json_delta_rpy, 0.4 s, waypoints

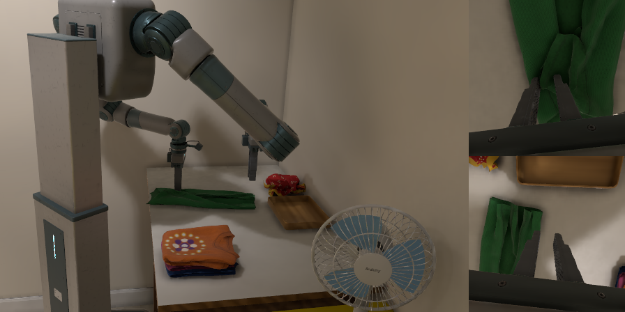R 486 -255 932, 0 0 -100, -70 -72 0, 24. L 401 59 803, 0 0 -100, -75 -66 0, 26. Base. Camera -802 -1210 1539, 74 60 -32, 64 -76 5

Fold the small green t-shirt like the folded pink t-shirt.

{"right": {"position": {"x": 0.1, "y": 0.1, "z": 0.0}}, "left": {"position": {"x": 0.5, "y": 0.5, "z": -0.3}, "rotation": {"roll": -0.4, "pitch": 0.0, "yaw": 0.0}, "grip": 0.15}}
